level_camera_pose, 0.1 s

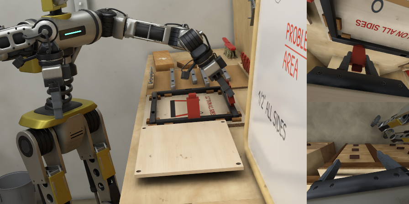R -287 334 1161, 0 100 1, -20 -1 98, 110. L 209 409 1434, 53 85 -1, 2 0 100, 38. Base. Camera 492, -3 28 96, 100 10 0
R428584540500600501480499598110 L552602609553585499502500600038 B500500500

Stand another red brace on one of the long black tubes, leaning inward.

L552604609553585499502500600028
